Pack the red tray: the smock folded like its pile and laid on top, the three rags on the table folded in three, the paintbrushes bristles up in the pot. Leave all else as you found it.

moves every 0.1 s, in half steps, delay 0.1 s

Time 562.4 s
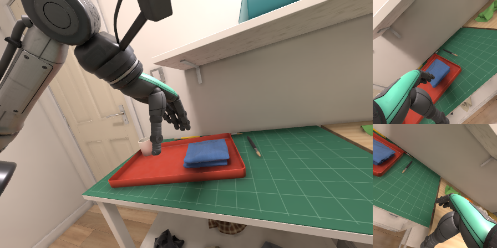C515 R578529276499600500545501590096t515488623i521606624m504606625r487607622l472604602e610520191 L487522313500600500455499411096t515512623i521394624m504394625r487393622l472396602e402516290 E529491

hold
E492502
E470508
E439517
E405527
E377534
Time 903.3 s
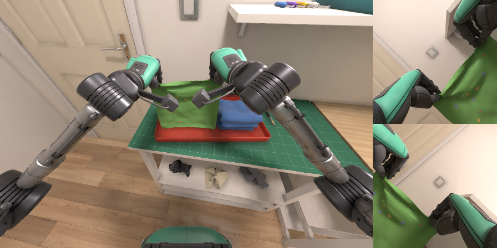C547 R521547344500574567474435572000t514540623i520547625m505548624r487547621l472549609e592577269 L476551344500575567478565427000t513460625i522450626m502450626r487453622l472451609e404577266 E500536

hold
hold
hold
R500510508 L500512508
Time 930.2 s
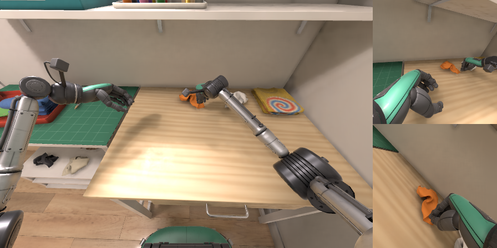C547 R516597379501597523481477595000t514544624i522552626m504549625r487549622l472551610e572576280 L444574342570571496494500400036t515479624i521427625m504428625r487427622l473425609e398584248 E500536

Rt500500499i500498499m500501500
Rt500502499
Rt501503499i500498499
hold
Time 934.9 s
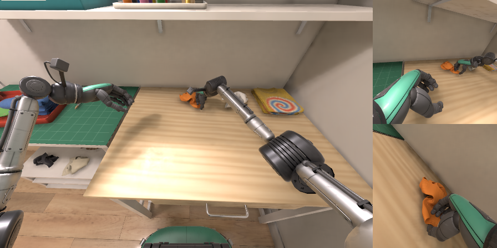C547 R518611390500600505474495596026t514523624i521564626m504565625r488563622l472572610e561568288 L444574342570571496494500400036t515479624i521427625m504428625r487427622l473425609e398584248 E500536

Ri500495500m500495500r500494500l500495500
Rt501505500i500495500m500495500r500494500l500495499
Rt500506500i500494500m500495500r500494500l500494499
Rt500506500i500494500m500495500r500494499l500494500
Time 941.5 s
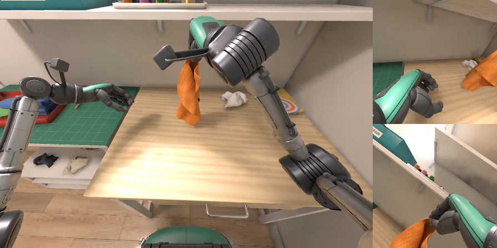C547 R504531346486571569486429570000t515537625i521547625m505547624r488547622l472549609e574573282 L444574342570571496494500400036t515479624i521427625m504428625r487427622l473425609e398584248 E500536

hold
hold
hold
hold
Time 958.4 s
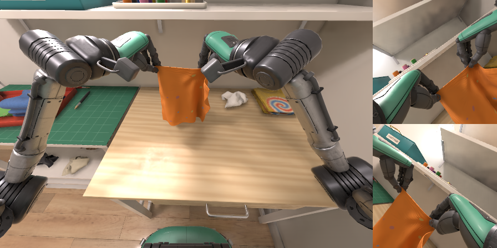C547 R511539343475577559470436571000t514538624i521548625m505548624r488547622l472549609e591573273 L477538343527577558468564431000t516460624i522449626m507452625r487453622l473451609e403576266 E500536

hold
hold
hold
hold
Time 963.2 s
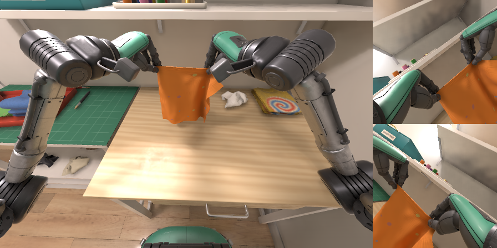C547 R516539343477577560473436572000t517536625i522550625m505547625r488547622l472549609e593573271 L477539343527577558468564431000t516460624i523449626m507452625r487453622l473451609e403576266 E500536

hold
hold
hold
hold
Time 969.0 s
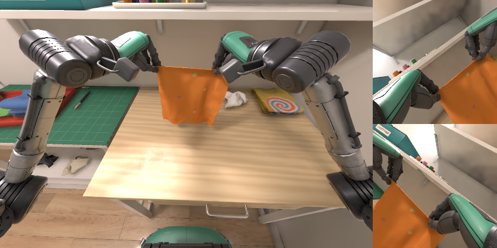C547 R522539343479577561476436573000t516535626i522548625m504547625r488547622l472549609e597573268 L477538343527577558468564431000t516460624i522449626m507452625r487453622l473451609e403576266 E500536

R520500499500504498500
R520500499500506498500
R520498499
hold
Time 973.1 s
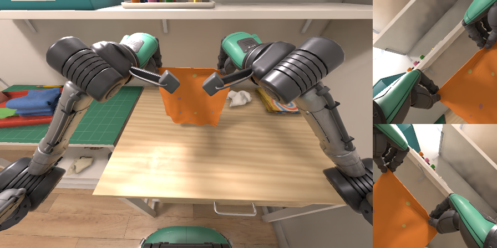C547 R525538340501574567477435572000t518539625i522548625m506546625r488547622l472549609e592571271 L477538341501574567478565428000t516459624i522449626m507453624r487453622l473451609e407575272 E500536

B490550496
B491547497
B493541498
B495531498
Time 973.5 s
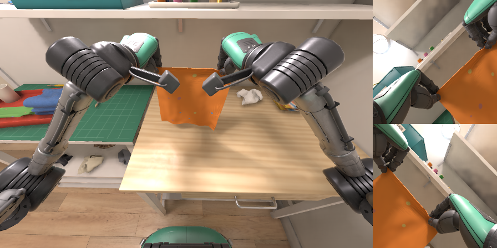C547 R526538340501574567477435572000t518539625i522548625m506546625r488547622l472549609e594571271 L478538341501574567478566428000t516459624i522449626m507453624r487453622l473451609e408575273 E500536

B496520498
hold
B500505500
B501510500
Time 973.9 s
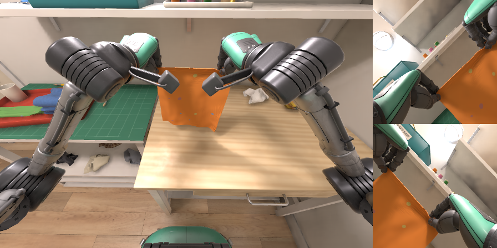C547 R526538340501574567477435572000t518539625i522548625m506546625r488547622l472549609e596571272 L478538341502574567478566428000t516459624i522449626m507453624r487453622l473451609e411575273 E500536

B500520500
B500529500
B500537500
B500543500
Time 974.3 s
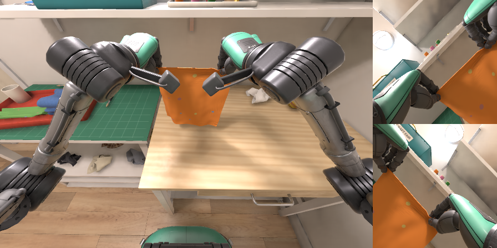C547 R525538340501574567477435572000t518539625i522548625m506546625r488547622l472549609e595571271 L477538341501574567478565428000t516459624i522449626m507453624r487453622l473451609e409575272 E500536

B500548499
B501553499
B501558499
B500562500
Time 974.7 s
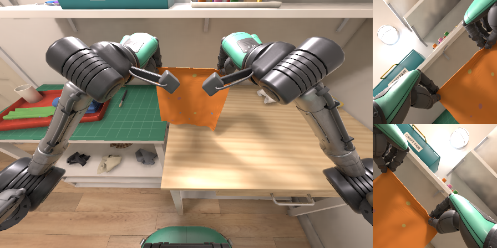C547 R525538340501574567477435572000t518539625i522548625m506546625r488547622l472549609e595571271 L477538341501574567478566428000t516459624i522449626m507453624r487453622l473451609e409575273 E500536

B500564500
B500566500
B501566499
B501566499
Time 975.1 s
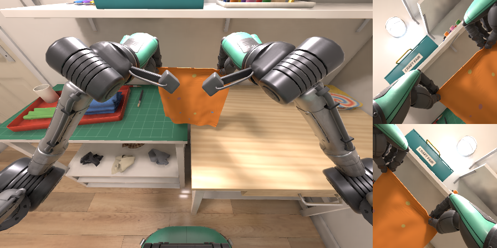C547 R525538340501574567477435572000t518539625i522548625m506546625r488547622l472549609e595571272 L477538341501574567478566428000t516459624i522449626m507453624r487453622l473451609e410575273 E500536

B501565500
B500562500
B500558499
B500554499
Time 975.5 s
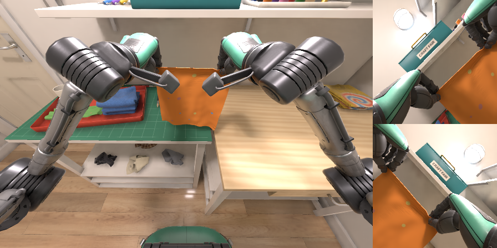C547 R526538340501574567477435572000t518539625i522548625m506546625r488547622l472549609e593571271 L478538341501574567478566428000t516459624i522449626m507453624r487453622l473451609e408575272 E500536

B500550500
B500543500
B501536500
B501529500
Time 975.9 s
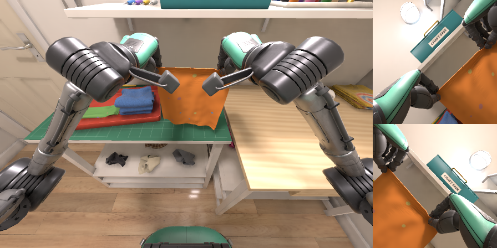C547 R526538340501574567477435572000t518539625i522548625m506546625r488547622l472549609e594571272 L478538341502574567478566428000t516459624i522449626m507453624r487453622l473451609e409575273 E500536

B500522500
B500514500
hold
B501506501
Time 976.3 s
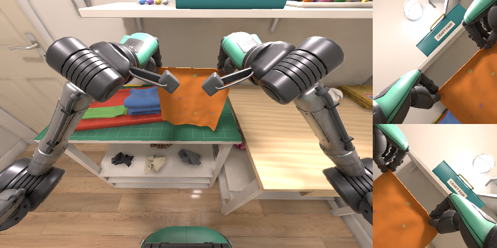C547 R526538340501574567477435572000t518539625i522548625m506546625r488547622l472549609e596571271 L478538341501574567478566428000t516459624i522449626m507453624r487453622l473451609e411575272 E500536

B503513503
B505524505
B507534507
B509543509
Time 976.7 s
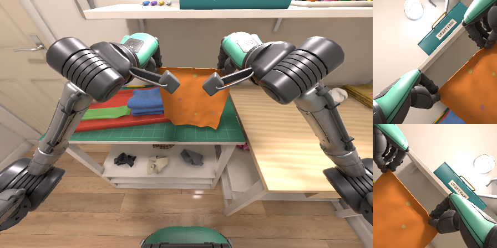C547 R525538340500574567477435572000t518539625i522548625m506546625r488547622l472549609e594571272 L477538341501574567477566428000t516459624i522449626m507453624r487453622l473451609e408575273 E500536

B511551511
B512557512
B512562513
B513565514
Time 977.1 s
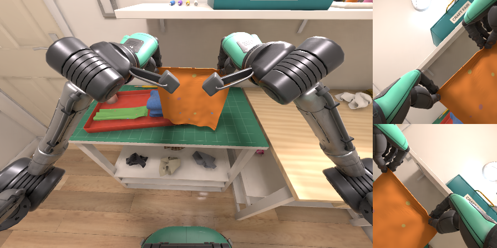C547 R525538340501574567477435572000t518539625i522548625m506546625r488547622l472549609e595571271 L477538341501574567478566428000t516459624i522449626m507453624r487453622l473451609e409575273 E500536

B514568515
B514569515
B514568515
B514566514
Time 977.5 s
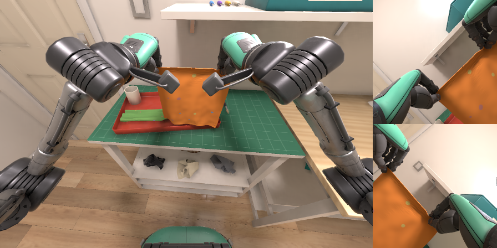C547 R525538340501574567477435572000t517539625i522548625m506547625r488547622l472549609e591571273 L477538341501574567478566428000t516459624i522449626m507453624r487453622l473451609e406575273 E500536

B513562513
B512557512
B510550511
B509543509
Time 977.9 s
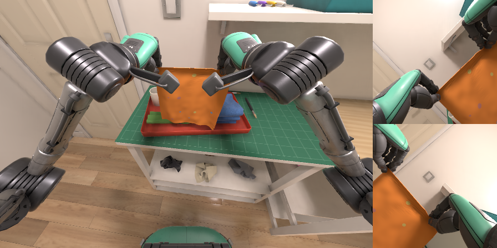C547 R526538340501574567477435572000t517539625i522548625m506547625r488547622l472549609e593571272 L478538341501574567478566428000t516459624i522449626m507453624r487453622l473451609e408575273 E500536

B507534507
B505525506
B503515504
L506498498
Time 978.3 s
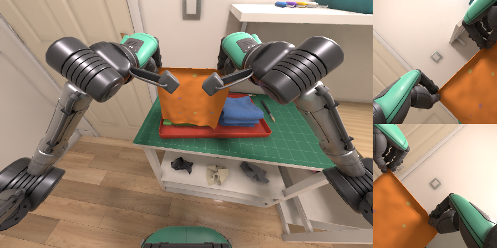C547 R526538340501574567477435573000t517539625i522548625m506547625r488547622l472549609e595571271 L478539341502574567478566428000t516459624i522449626m507453624r487453622l473451609e410575272 E500536

hold
hold
hold
hold
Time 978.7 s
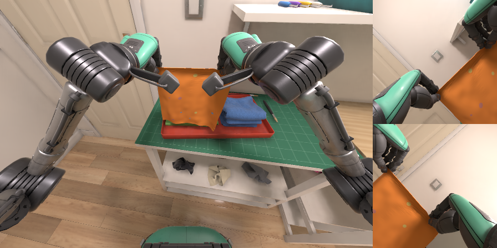C547 R525538340501574567477435572000t517539625i522548625m506547625r488547622l472549609e595571272 L477538341501574567478566428000t516459624i522449626m507453624r487453622l473451609e409575273 E500536

hold
hold
hold
hold
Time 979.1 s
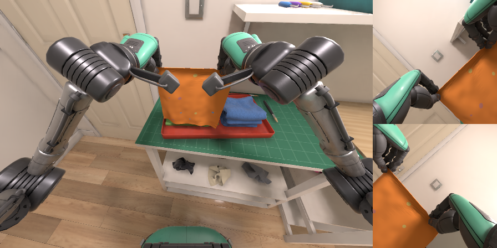C547 R525538340501574567477435572000t517539625i522548625m506547625r488547622l472549609e595571271 L477538341501574567478566428000t516459624i522449626m507453624r487453622l473451609e410575273 E500536

hold
hold
hold
hold
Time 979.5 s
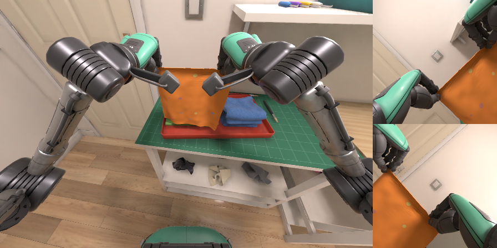C547 R525538340501574567477435572000t517539625i522548625m506547625r488547622l472549609e595571271 L477538341501574567478566428000t516459624i522449626m507453624r487453622l473451609e410575273 E500536

hold
hold
hold
hold
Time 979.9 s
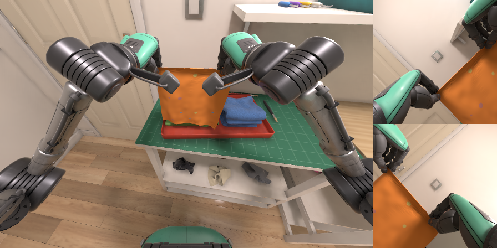C547 R525538340501574567477435572000t517539625i522548625m506547625r488547622l472549609e595571271 L477538341501574567478566428000t516459624i522449626m507453624r487453622l473451609e410575273 E500536

hold
hold
hold
hold
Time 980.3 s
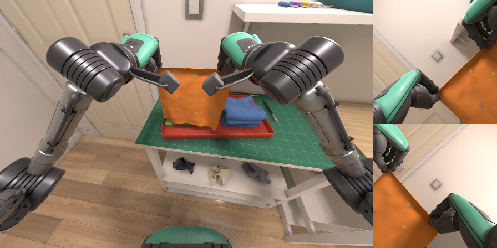C547 R525538340501574567477435572000t517539625i522548625m506547625r488547622l472549609e595571271 L477538341501574567478566428000t516459624i522449626m507453624r487453622l473451609e410575273 E500536

hold
hold
hold
R508504508500498500500 L508508494500498500500
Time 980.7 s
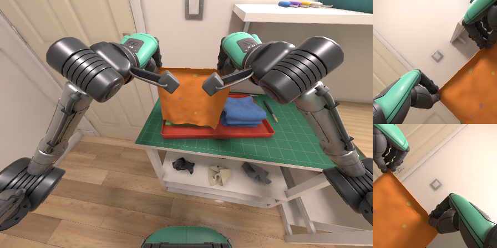C547 R525538340501574567477435572000t517539625i522548625m506547625r488547622l472549609e595571271 L477538341501574567478566428000t516459624i522449626m507453624r487453622l473451609e410575273 E500536

R515508515 L515516487500496500500
R517512517500498500500 L517520485
R515514515 L513522489500498500500
R511520513500498500500 L508526496500498500500
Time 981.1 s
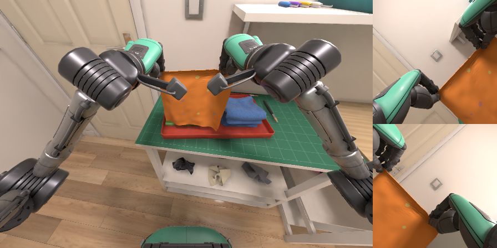C547 R528540343500574567476435572000t517539625i522548625m506547625r488547622l472549609e597572269 L480541339500574567479566428000t516459624i522449626m507453624r487453622l473451609e411576272 E500536

R505524512 L506528500
R503526510 L502528504
R501528510 L500526508
R501524512 L501524514
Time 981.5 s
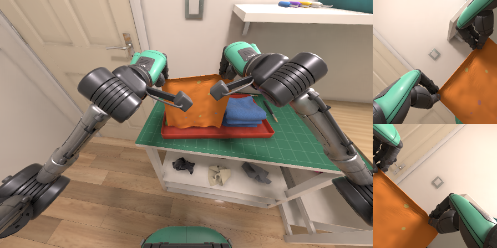C547 R529545345499575567476435572000t517539625i522548625m506547625r488547622l472549609e599573266 L481547339500574567480566427000t516459624i522449626m507453624r487453622l473451609e411579270 E500536

R501520516 L499522518
R501516520 L499516522
R501512520 L499512526
R501510522 L501510528
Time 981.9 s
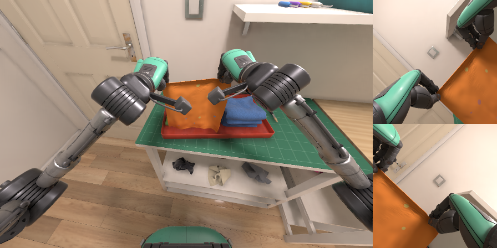C547 R529549349499574567476435572000t517539625i522548625m506547625r488547622l472549609e599575265 L481551343500574567480566427000t516459624i522449626m507453624r487453622l473451609e411580268 E500536

R501508522 L501508528
R501508524 L500508530
R501508524 L500506530
R501508524 L500506530500500500500e500492508
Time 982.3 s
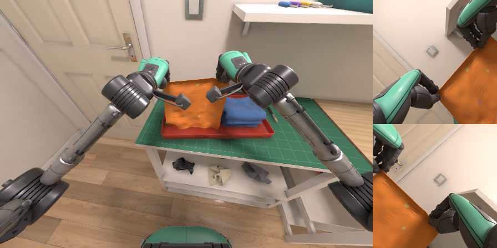C547 R529552354499575567475435572000t517539625i522548625m506547625r488547622l472549609e597576266 L481554350499574567480565427000t516459624i522449626m507453624r487453622l473451609e411580269 E500536

R501506524 L502508530
R501506524498500500500 L500508530498500500500
R501508522 L499506528
R501508522498500500500 L500506530498500500500
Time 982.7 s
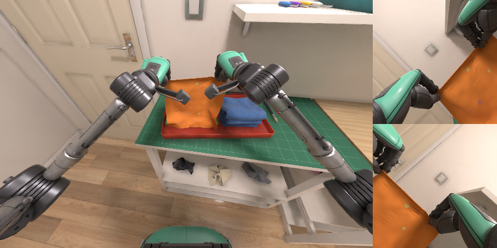C547 R529554359499575566476436573000t517539625i522548625m506547625r488547622l472549609e595576267 L481556356500575566480565426000t516459624i522449626m507453624r487453622l473451609e412579270 E500536

R501508524498500500500 L500508530498500500500
R501506524 L500508530498500500500
R499506524498500500500 L500508530498500500500
R499508524 L500506530498500500500
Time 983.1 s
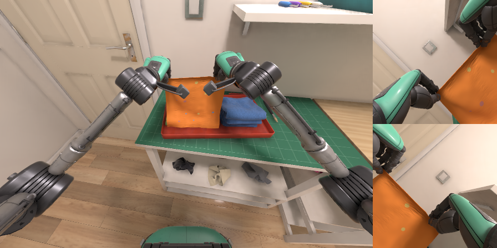C547 R528556364499576565475437574000t517539625i522548625m506547625r488547622l472549609e593575269 L480558363499576565480563425000t516459624i522449626m507453624r487453622l473451609e414578272 E500536

R501508524498500500500 L499506528498500500500
R501508524496500500500 L499508528496500500500
R499508524496500500500e495490512 L501510528
R499510526496500500500 L500510530498500500500
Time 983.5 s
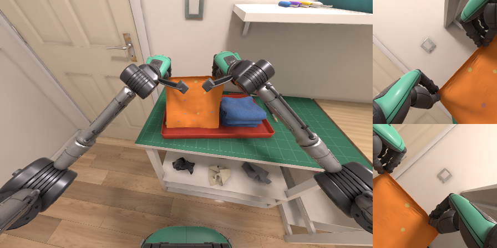C547 R528557369499577563475438575000t517539625i522548625m506547625r488547622l472549609e592575271 L480559368499578563480562424000t516459624i522449626m507453624r487453622l473451609e415577274 E500536

R501510524 L499510528496500500500
R501506514498500500500 L499506516
hold
L500498498
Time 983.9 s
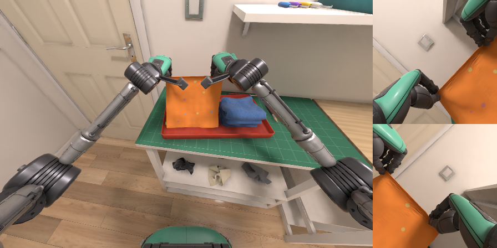C547 R528560374499579561475440576000t517539625i522548625m506547625r488547622l472549609e590574273 L480562373499579561480560422000t516459624i522449626m507453624r487453622l473451609e417576275 E500536

hold
hold
hold
hold
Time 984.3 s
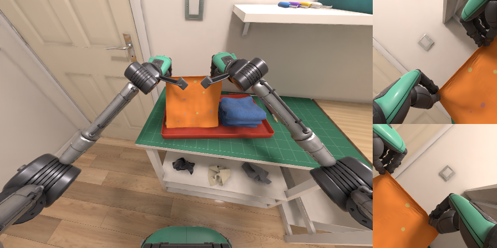C547 R528560374499579561475440576000t517539625i522548625m506547625r488547622l472549609e590574273 L480562373499579561480560423000t516459624i522449626m507453624r487453622l473451609e417576276 E500536

hold
R500498502 L500498502
R498498508498500500500 L499500510
R497500516496500500500 L499500518496500500500
R497502518496500500500 L497502522494500500500
R499506518494500500500 L497504522494500500500
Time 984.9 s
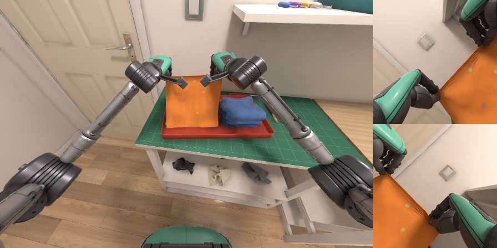C547 R527560375499580560476441577000t517539625i522548625m506547625r488547622l472549609e589573275 L480562375499580560480559422000t516459624i522449626m507453624r487453622l473451609e418576277 E500536

R499510516492500500500 L497510518494500500500
R499512516492500500500 L499512516492500500500
R499516514492500500500 L499516514492500500500
R499518512492500500500 L499518512492500500500
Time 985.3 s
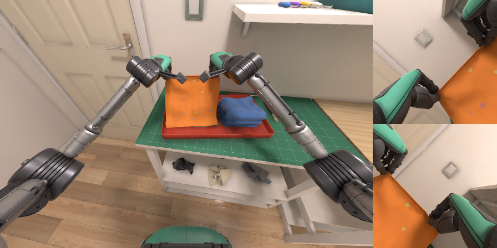C547 R527562379499583556475446581000t517539625i522548625m506547625r488547622l472549609e586572277 L479564380499583555480554418000t516459624i522449626m507453624r487453622l473451609e420574279 E500536

R499518512492500500500 L499518512490500501500
R499516512492500500500 L499516512492500500500e502490508
R498510508494500500500 L498510508496500500500
L498504502
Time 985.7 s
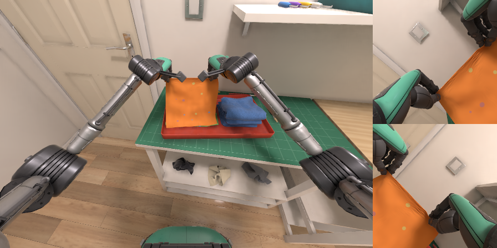C547 R526566382499586550475451584000t517539624i522548625m506547625r488547622l472549609e584571279 L478568382499586550480549415000t516459624i522449626m507453625r487453622l473451609e420572280 E500536

hold
hold
hold
hold
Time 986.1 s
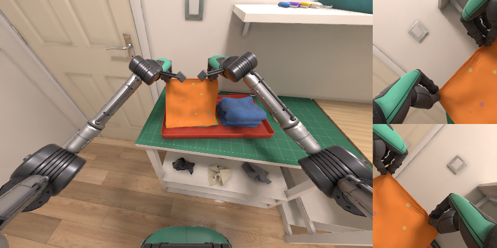C547 R526566382499587550475451584000t517539624i522548625m506547625r488547622l472549609e584571279 L478568382500586550480549415000t516459624i522449626m507453625r487453622l473451609e420572280 E500536

L500490500
L500480502
L500474504
L500478502
L500486500
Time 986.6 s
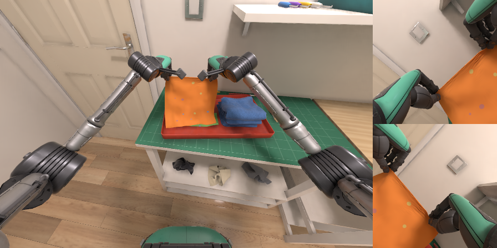C547 R526566382499587550475451584000t517539624i522548625m506547625r488547622l472549609e584571279 L478565383499586550480549415000t516459624i522449626m507453625r487453622l473451609e421571281 E500536

R500500498 L500494500
hold
hold
hold
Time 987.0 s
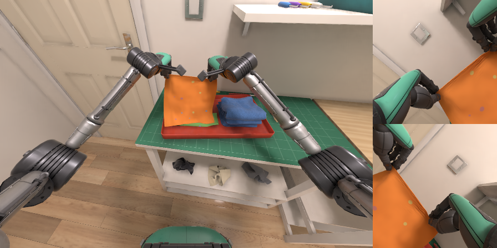C547 R526567382499587550475451584000t517539624i522548625m506547625r488547622l472549609e584571279 L478564383499586550480549415000t516459624i522449626m507453625r487453622l473451609e421570282 E500536

hold
R499502490 L499506486
R499506478 L497512474
R497506472 L494514468
R497506472 L494510466
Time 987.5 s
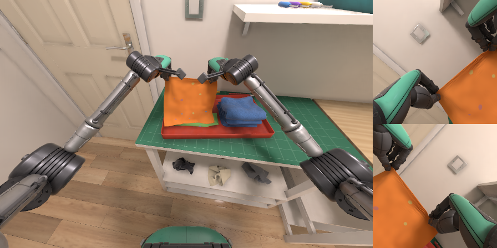C547 R526567378499586550475451584000t517539624i522548625m506547625r488547622l472549609e586573277 L478566379500586551480549415000t516459624i522449626m507453625r487453622l473451609e419573279 E500536

R496506470 L496510466
R498506468502500500500 L496508466
R498506468 L498506466502500500500
R496506468502500500500 L498508466
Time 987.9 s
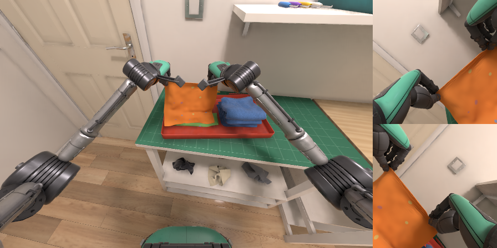C547 R526569372499586551476450583000t517539624i522548625m506547625r488547622l472549609e588574274 L478567373500586551480550416000t516459624i522449626m507453625r487453622l473451609e417575276 E500536

R496508468 L496510466
R496512468 L496512468502500500500
R496514470502500498500e517506481 L496514468
R496516470 L496516468e481508483
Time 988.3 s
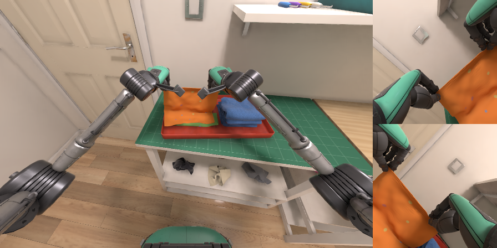C547 R526571366499586552476450583000t517539624i522548625m506547625r488547622l472549609e590577270 L478570366500585552480551417000t516459624i522449626m507453625r487453622l473451609e414578272 E500536

R498518470 L498518470500500500500
R499520472 L499518472
R499520474 L497522472
R497522474498500500500 L497522474498500500500
